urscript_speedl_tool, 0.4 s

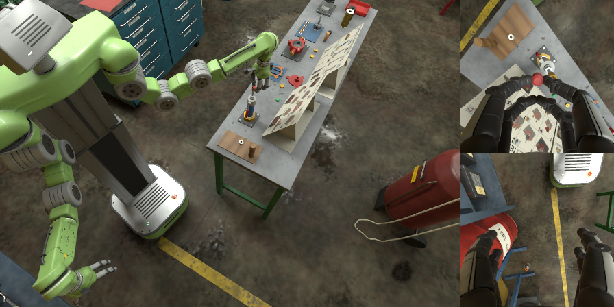R -458 1046 17, 0 100 0, 65 0 76, 126, tips 18 -74 147, 18 74 147, -18 74 147, -18 -74 147. L 168 955 877, -1 100 0, -29 0 96, 13, tips 19 14 146, 18 -15 146, -18 -6 144, -18 4 143. Base. Camera 1261, 3 88 47, 100 -3 0

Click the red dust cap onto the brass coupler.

speedl(in_tool([0.000, 0.001, 0.000, 0.00, 0.00, 0.00]), a=5) # right
rq_move(0) # right
set_thumb([0.000, 0.000, 0.000]) # right
set_index([0.000, 0.000, 0.000]) # right
set_middle([0.000, 0.000, 0.000]) # right
set_ring([0.000, 0.000, 0.000]) # right
speedl(in_tool([-0.045, 0.068, 0.009, 0.01, 0.00, -0.14]), a=5) # left
rq_move(255) # left
set_thumb([0.000, 0.000, 0.000]) # left
set_index([0.000, 0.000, 0.000]) # left
set_middle([0.000, 0.000, 0.000]) # left
set_ring([0.000, 0.000, 0.000]) # left
set_base([0.000, 0.000, 0.000])
